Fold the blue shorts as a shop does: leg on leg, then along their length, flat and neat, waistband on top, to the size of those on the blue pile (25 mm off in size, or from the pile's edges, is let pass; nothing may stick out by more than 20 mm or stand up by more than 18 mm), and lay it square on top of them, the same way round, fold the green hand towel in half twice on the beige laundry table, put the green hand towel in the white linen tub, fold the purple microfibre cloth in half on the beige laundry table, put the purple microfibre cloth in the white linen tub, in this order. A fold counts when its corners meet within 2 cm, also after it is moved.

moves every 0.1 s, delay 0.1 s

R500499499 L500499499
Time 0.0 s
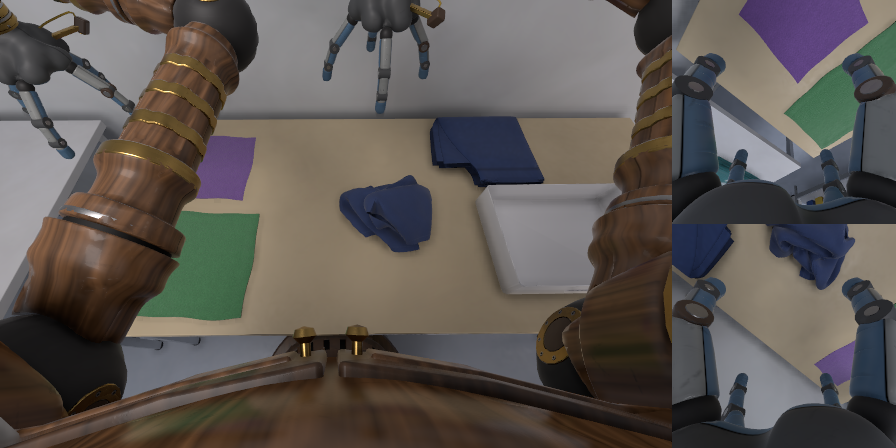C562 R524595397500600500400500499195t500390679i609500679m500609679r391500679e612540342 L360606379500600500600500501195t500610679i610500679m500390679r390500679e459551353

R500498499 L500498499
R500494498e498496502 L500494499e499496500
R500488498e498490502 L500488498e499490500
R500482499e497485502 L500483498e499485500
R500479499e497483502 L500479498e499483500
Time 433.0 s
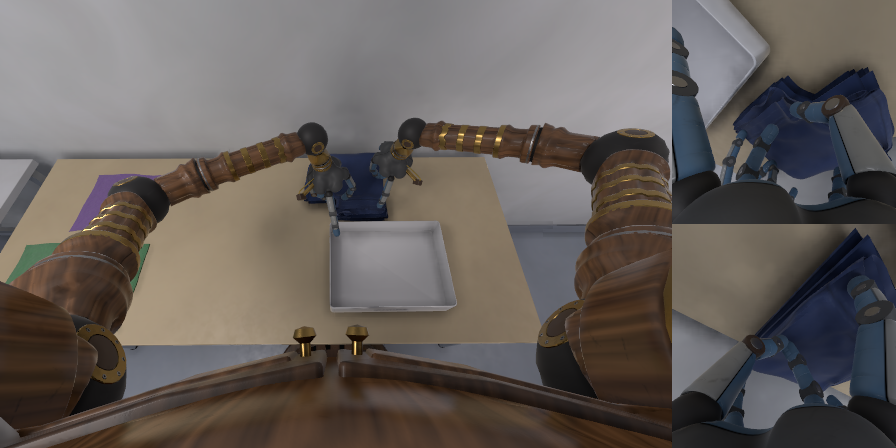C562 R544701407486596525401484504000t500495678i614502678m500508678r385500677e628592328 L502697380522598500402522499032t500526678i644500659m500474677r356500659e395621328

L501510498500500504500t500498499i499500500m500502499r500499500
L501510497500500504500t500500501i501500499m500498502r498500498
L501509497500500504500t500499500i502500498m500501500
L501508498500500504500t500496498i502500498m500506497r499500499
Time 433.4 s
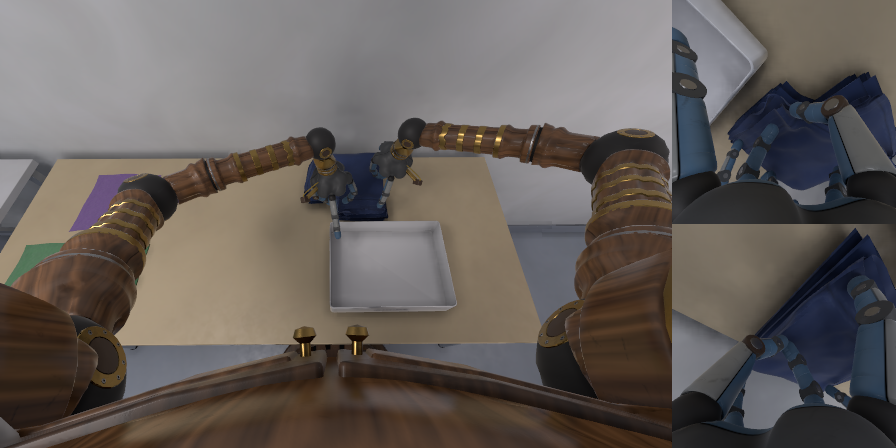C562 R544701407486596525401484504000t500495678i614502678m500508678r385500677e628592328 L502702379516599500401516499031t500525678i642500661m500474678r358500661e399621330

L501507498500500503500t500501500i503500497m500499500r496500496
Lt500497499i503500498m500504498r497500497
Lt500494497i499500500m500509496r501500500
Lt500501501i504500496m500498502r494500495
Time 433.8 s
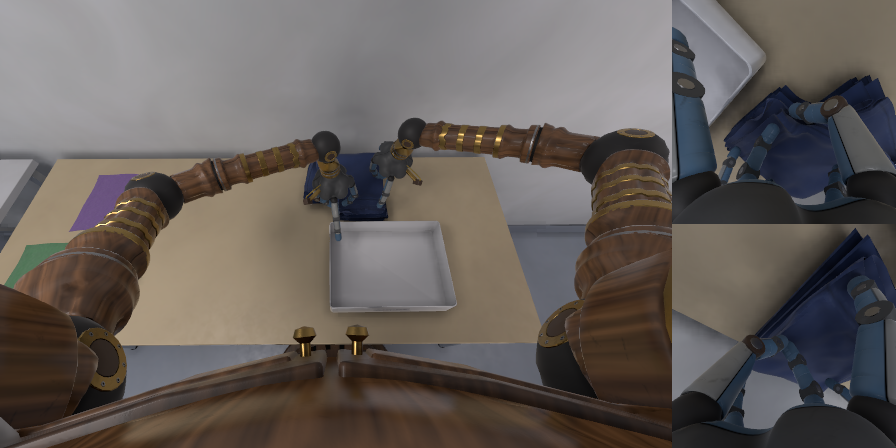C562 R544701407486596525401484504000t500495678i614502678m500508678r385500677e628592328 L503704379512599500401512499025t500522677i642500661m500478676r360500663e402621331

L500500499t500501503m500498504
Lt500503502i504500497m500496502r493500493
Lt500495498i496500503m500507497r500500499
Lt500497500i501500500m500503500r498500498
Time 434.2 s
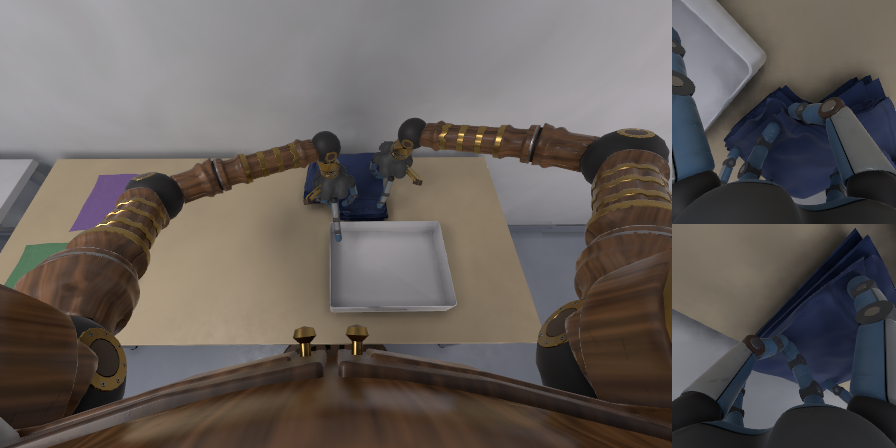C562 R544701407486596525401484504000t500495678i614502678m500508678r385500677e628592328 L503704379512599500401512499025t500522678i646500658m500478678r357500660e402621331

Lt500499500i500500499m500501500r496500496
Lt500502502i503500497m500497502r494500495
L499500499t500499500i501500499m500501500
Lt500495498i498500502m500507497r498500498
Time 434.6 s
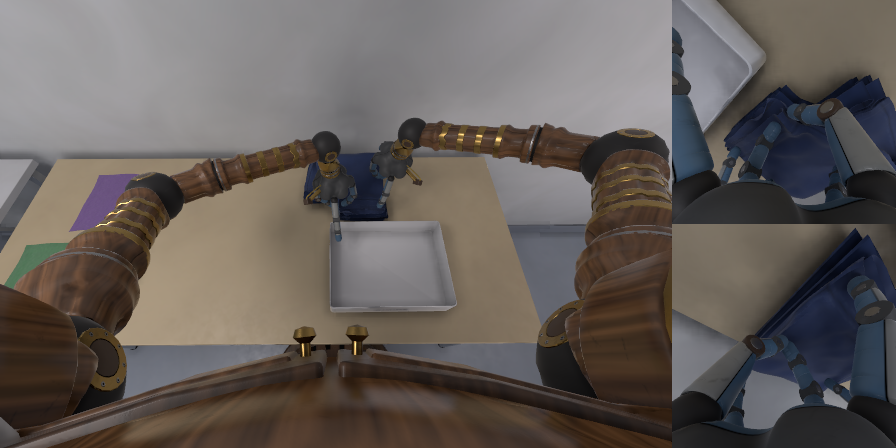C562 R544701407486596525401484504000t500495678i614502678m500508678r385500677e628592328 L503704379512599500401512499022t500521678i645500658m500480678r358500661e402621331

Lt500499500i501500500m500499500r498500498
Lt500497499i498500502m500503499r500501500
Lt500494497i493500506m500508496r505500504
Lt500491495m500514493r508500506
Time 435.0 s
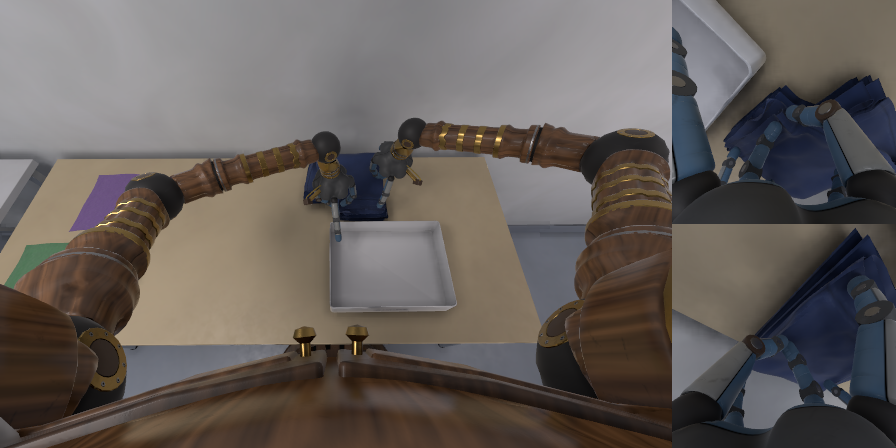C562 R544701407486596525401484504000t500495678i614502678m500508678r385500677e628592328 L503705379512599500401512499014t500517677i644500659m500483676r355500659e402621331

Lt500493496i492500506r508500506
Li492500506r508500506
Lt500497499i492500506r508500505
Li492500505m500507496r508500505
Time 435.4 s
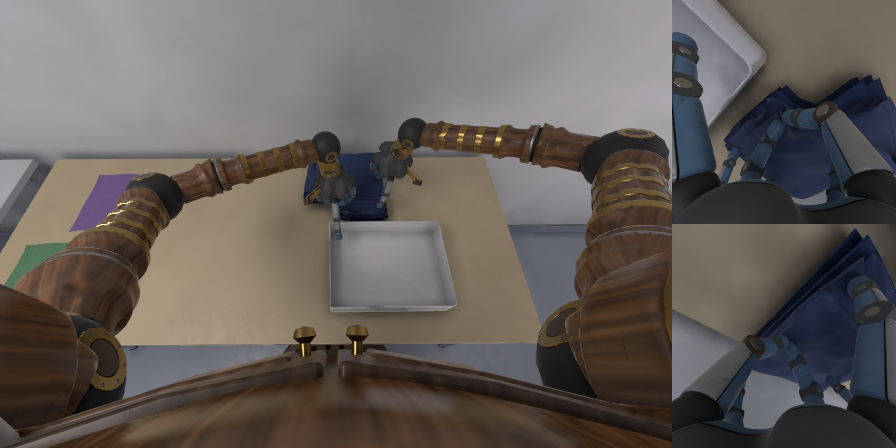C562 R544701407486596525401484504000t500495678i614502678m500508678r385500677e628592328 L503705379512599500401512499001t500511674i634500667m500490673r366500667e402621331

L499500499i492500505r508500505
Lt500497498i493500504r508500505
Li493500504m500508496r509500505
Li494500503r508500504
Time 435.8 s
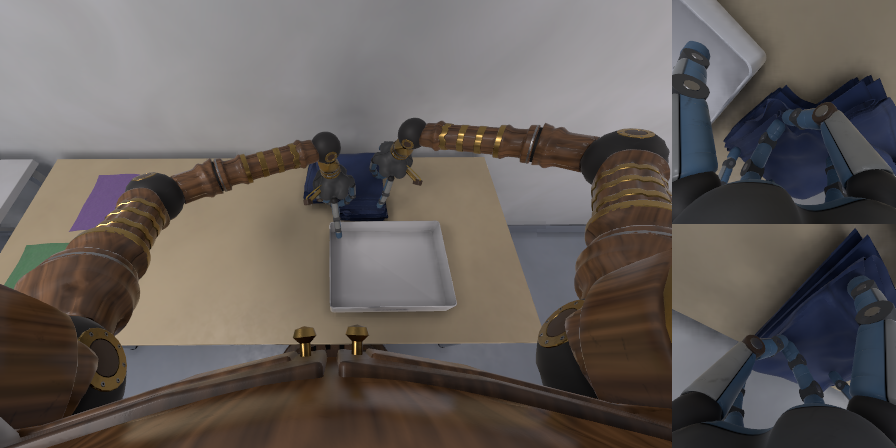C562 R544701407486596525401484504000t500495678i614502678m500508678r385500677e628592328 L503705379512599500401512499001t500510674i625500673m500490674r376500673e402621331

L498498498i495500502
L498498497t500496498i496500502r504500502
L498497496i496500501
L498497495i497500501
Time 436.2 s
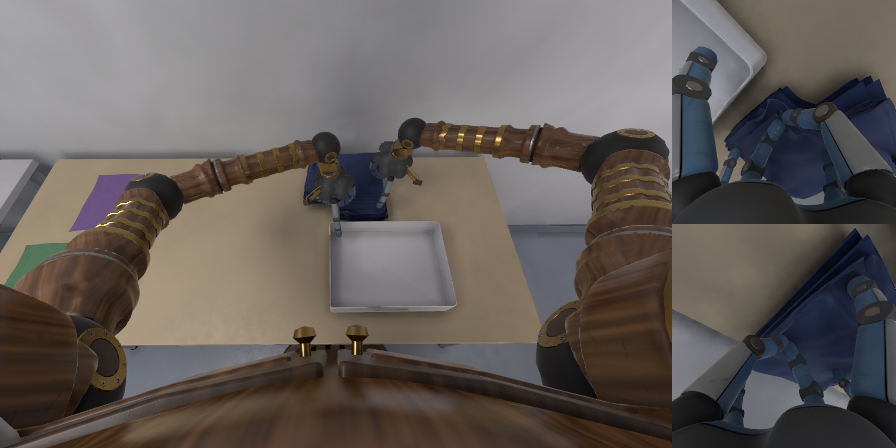C562 R544701407486596525401484504000t500495678i614502678m500508678r385500677e628592328 L503704378512599500401512499001t500510674i618500676m500490674r383500677e402621331

L498497495
L499498495m500508495
L498499495
L498500495e500497502
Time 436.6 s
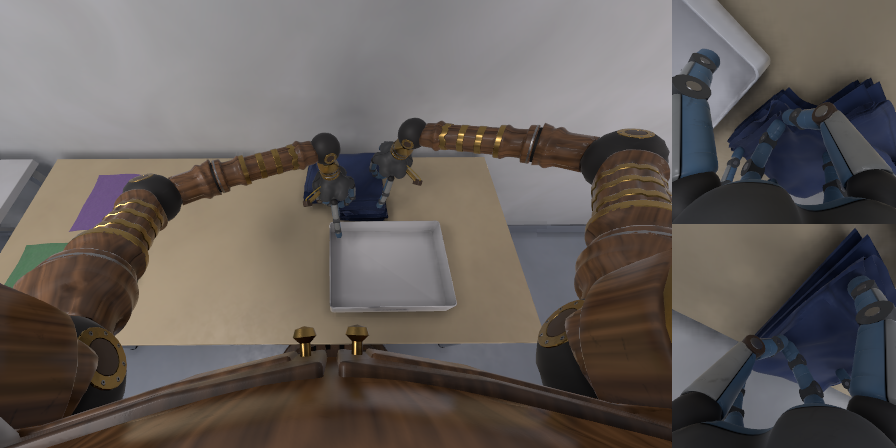C562 R544701407486596525401484504000t500495678i615503678m500508678r385500677e628592328 L503704377512599500401512499001t500510674i616500677m500490674r384500677e401622330

L498500496e500497502
L498500497
hold
L499499498t500496498
hold
